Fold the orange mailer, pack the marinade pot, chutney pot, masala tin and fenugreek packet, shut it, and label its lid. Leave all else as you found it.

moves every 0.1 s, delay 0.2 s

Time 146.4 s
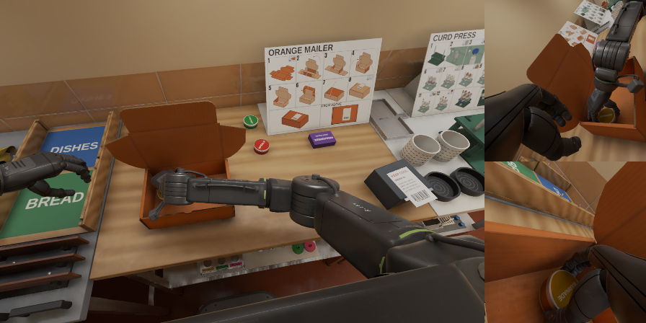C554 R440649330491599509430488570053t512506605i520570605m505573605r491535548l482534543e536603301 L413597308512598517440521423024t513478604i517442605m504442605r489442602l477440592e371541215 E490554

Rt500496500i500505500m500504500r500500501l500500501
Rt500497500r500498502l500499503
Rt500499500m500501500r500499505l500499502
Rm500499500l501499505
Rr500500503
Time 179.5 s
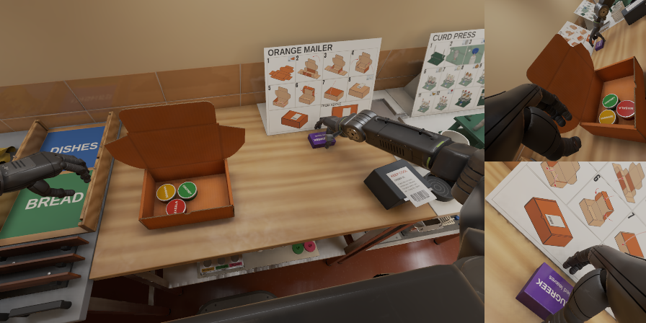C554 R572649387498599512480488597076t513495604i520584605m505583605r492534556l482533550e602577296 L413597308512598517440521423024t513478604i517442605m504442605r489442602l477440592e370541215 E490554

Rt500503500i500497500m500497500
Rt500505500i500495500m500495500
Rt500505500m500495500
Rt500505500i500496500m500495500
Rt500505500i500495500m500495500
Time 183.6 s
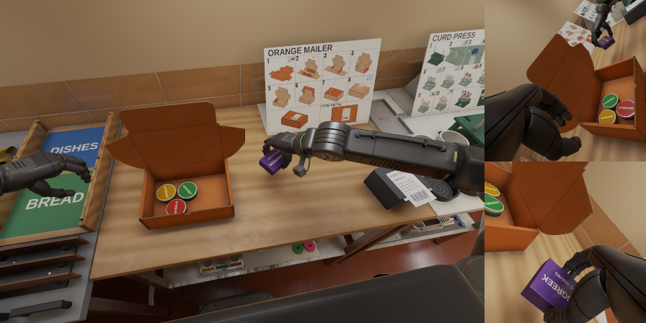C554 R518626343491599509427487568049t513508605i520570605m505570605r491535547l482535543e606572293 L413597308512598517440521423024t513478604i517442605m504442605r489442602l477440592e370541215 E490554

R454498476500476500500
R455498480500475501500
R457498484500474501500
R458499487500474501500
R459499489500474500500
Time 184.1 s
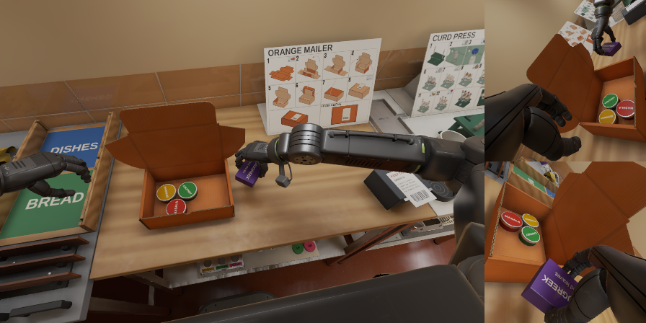C554 R500625335489599506410488542049t512508605i520570605m505570605r491536547l481536543e597573302 L413597308512598517440521423024t513478604i517442605m504442605r489442602l477440592e370541215 E490554

R459499490500474500500
R459499492500473500500
R460499492500473500500
R462502492500474500500
R465507492500476501500
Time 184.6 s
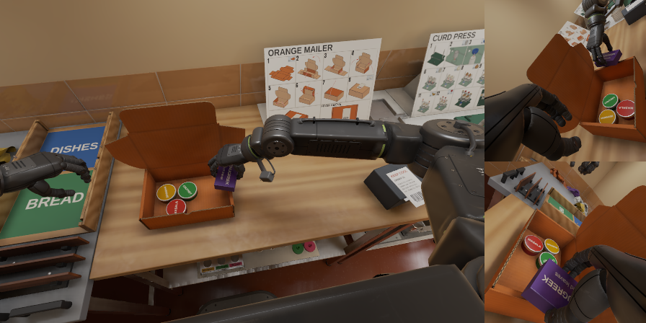C554 R484625331488599501401488508049t512508605i520570605m505570605r491536547l481536543e584573312 L413597308512598517440521423024t513478604i517442605m504442605r489442602l477440592e370541215 E490554

R473523492500482501500
R483540492500488501500t502523496
R493551493e483525496
R499552494
R501547496
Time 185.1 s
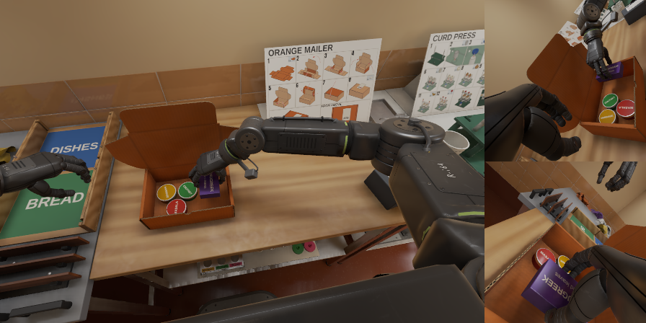C554 R474635328488599498402488485049t512508604i520570605m505570605r491536547l481536543e572579315 L413597308512598517440521423024t513478604i517442605m504442605r489442602l477440592e370541215 E490554

R501540498t502518498i500492500m500491499
R501528498t500506500i500497500m500497500
Rt500499500i500501500m500501500
Rt500499500
Rt500499500i500502500m500502500
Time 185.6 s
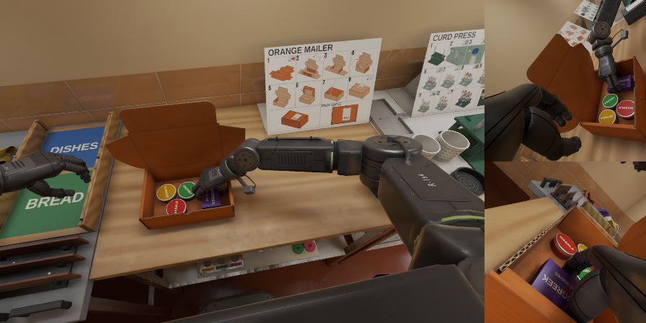C554 R474649328488599498402487484052t512507605i520571605m505571605r491536547l481536543e569585312 L413597308512598517440521423024t513478604i517442605m504442605r489442602l477440592e370541215 E490554

Rt500499500i500502500m500502500
Rt500496500i500504500m500505500r500499501l500499501
Rt500497500m500504500l501498504
Ri500501500m500501500r500499505l500499503
Rr500499504l501499504
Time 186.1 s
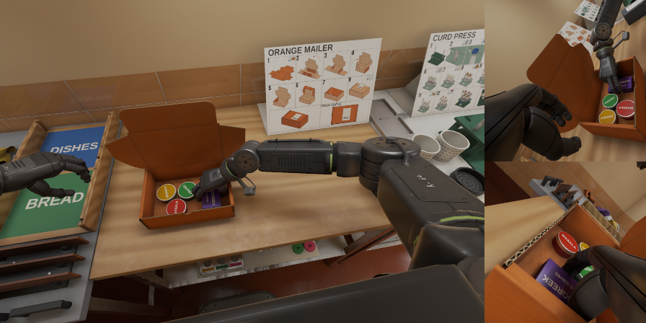C554 R474650328488599498402487485060t512503605i520575605m505576605r491535548l482534544e569586312 L413597308512598517440521423024t513478604i517442605m504442605r489442602l477440592e370541215 E490554

Rt500501500l500499503
Rr500499503l501499503
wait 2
Rr500500502l500500501
R501496500
R501480501
R501461502
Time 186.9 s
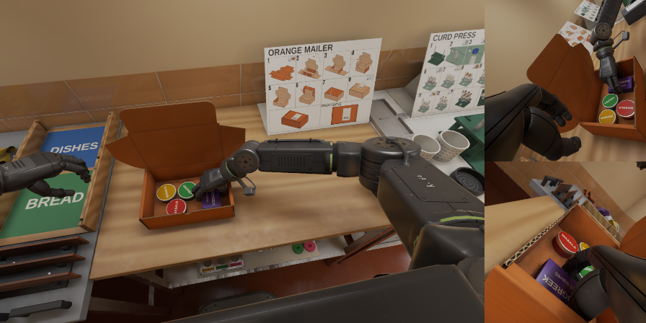C554 R474649328488599498402487485059t512503605i520575605m505575605r492533555l482533550e569586312 L413597308512598517440521423024t513478604i517442605m504442605r489442602l477440592e370541215 E490554

R501446503e508472511
R501440503500501500500t500502500i500497500m500497500
R501444504500504499500t500505500i500495500m500495500
R503452505500508499500i500495500m500495500
R504464506500514498500t500504500m501496500
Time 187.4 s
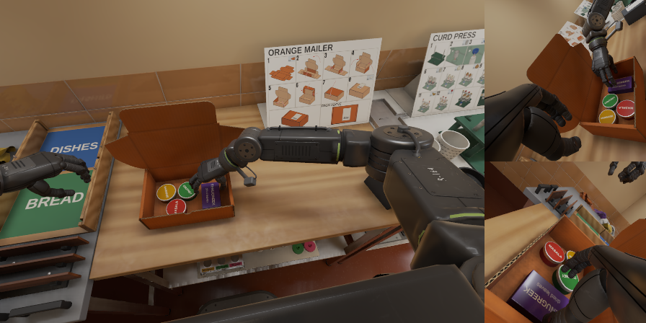C554 R474634329488599499402487485057t512504605i520573605m505574605r492533555l482533550e572577315 L413597308512598517440521423024t513478604i517442605m504442605r489442602l477440592e370541215 E490554

R506473507499518497500t500505500i500497500
R507480508500521497500t500501500i500499500m500499500
R507483509500521497500t501506500i500497500m500497500
R505488506500516498500t500499500i500501500m499500500
Rt500499500i500501500m500501500
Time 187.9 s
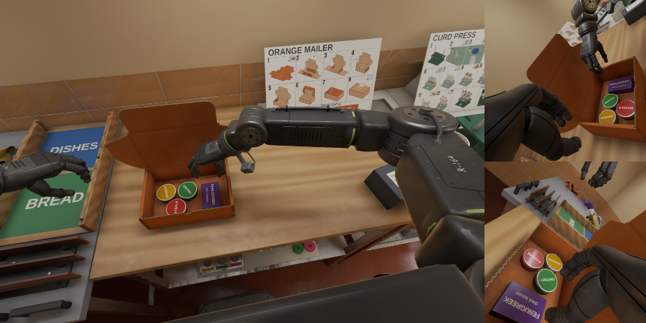C554 R476622332491600501401491505046t512510605i520569605m505569605r492533555l482533550e575570317 L413597308512598517440521423024t513478604i517442605m504442605r489442602l477440592e370541215 E490554

Rm500501500
hold
hold
hold
hold
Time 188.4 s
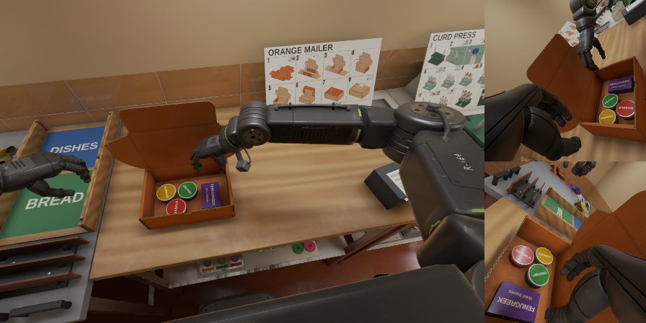C554 R476619333493600501402492516046t512510605i520569605m505569605r492533555l482533550e576569317 L413597308512598517440521423024t513478604i517442605m504442605r489442602l477440592e370541215 E490554

hold
R502500499
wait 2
B496500500
B483500499
R502499498 B467501498
B456502497
R503496492501500500500 B455502497
B464501498
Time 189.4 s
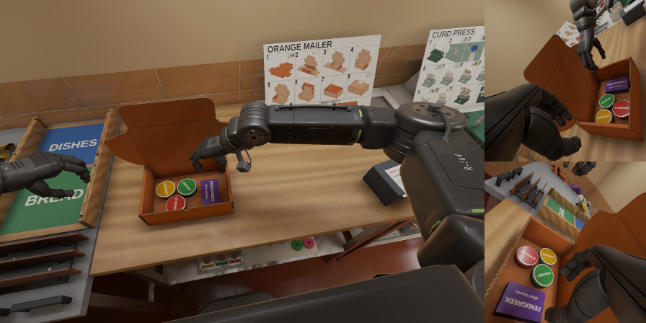C555 R477620332493600501402493516046t512510605i520569605m505569605r492533555l482533550e577569311 L413597306512598516440520423024t513478604i517442605m504442605r489442602l477440592e371539209 E490554

B481500499
hold
hold
R500502505
hold
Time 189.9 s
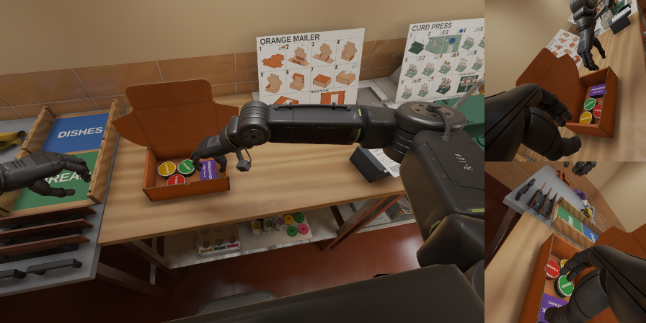C554 R477620334493600502402493516046t512510605i520569605m505569605r492533555l482533550e576569318 L413597309512598517440521423024t513478604i517442605m504442605r489442602l477440592e370541217 E490554

hold
hold
hold
hold
hold
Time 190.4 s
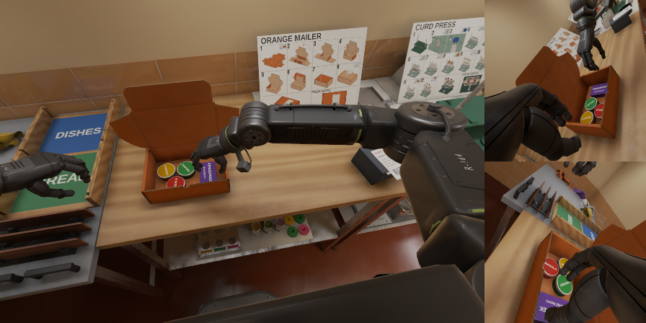C554 R477619334493600502402493516046t512510605i520569605m505569605r492533555l482533550e576569317 L413596308512598517440521423024t513478604i517442605m504442605r489442602l477440592e370541216 E490554

hold
hold
hold
hold
hold
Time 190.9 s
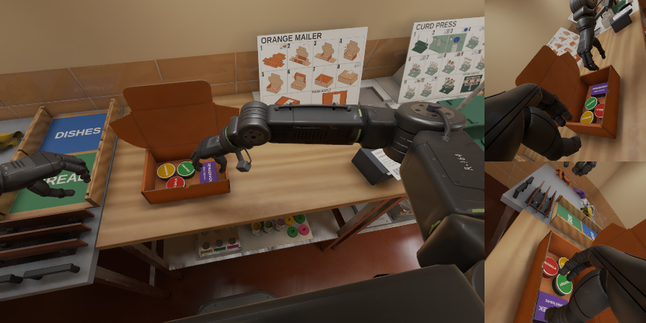C554 R477619333493600501402493516046t512510605i520569605m505569605r492533555l482533550e576569317 L413597308512598517440521423024t513478604i517442605m504442605r489442602l477440592e370541215 E490554

Lt507497501i501493501m500498501
Lt529483496i502476499m500485503r500492501l499498500
Lt541467484i503456490m499457499r498473501l496488499
Lt534454470i504452480m500443488r497450490l493475493
Lt506451463i503467482m500450479r497453483l492465483
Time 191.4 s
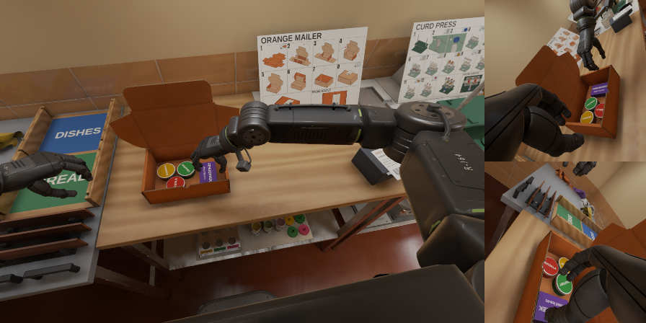C554 R477620333493600501401493516046t512510605i520569605m505569605r492533555l482533550e576569316 L413597308512598517440521423028t533470603i519425605m503432608r489437603l476438592e370541215 E490554

Lt490465472m501476485r498471484l494471483
Lt489483487i501492493m500492492l497484488
Lt495494494i500495495m500497496r499492493l499494494
R501498499 L502500499t497497498m500495495r500494494l499497496
R503489504498506503500 L505514505502499499500l499498497
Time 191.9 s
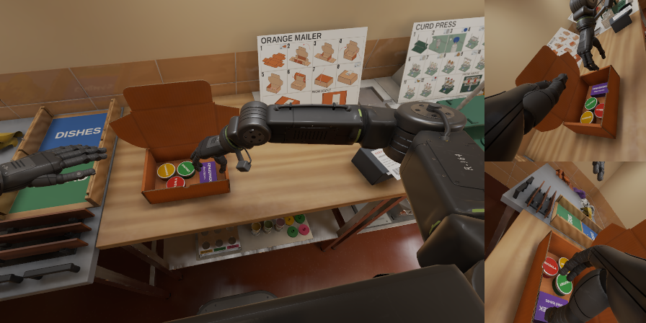C554 R477620333493600501402493516046t512510605i520569605m505569605r492533555l482533550e576569316 L413597308512598517440521423024t549414563i522381584m503375590r485383587l467399574e370541215 E490554

R506476512495512506500 L509533512504498497500t499500500
R508465518493518509500 L512549518506497495500t499500501i500500499l500499498
R509460522492522510500 L514558522507496494500r500501500
R509458523492523510500 L515561523508496494500i500501500l500498498
R509457523491524511500 L515562523509496494500i500501500r500501500
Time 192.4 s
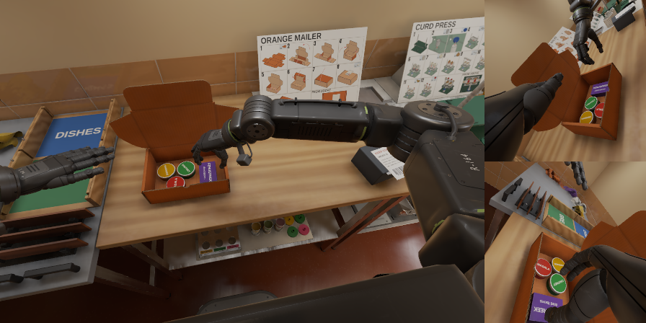C554 R478613337487599498405488528046t512510605i520569605m505569605r492533555l482533550e579567316 L415606312515597521442526423024t547413562i522381584m503371586r486380584l467398574e369549221 E490554

R508457523491523511500 L515563522509496495500t501500500i501497496r499496495l500498498
R507458523492524511500 L515562521508496495500l500499498
R504460524493524510500 L513557518507497496500
R501462525494524509500e499488503 L510551514505497496500t501500500i500497496
R498464527494525509500 L506542509504498498500t499500500
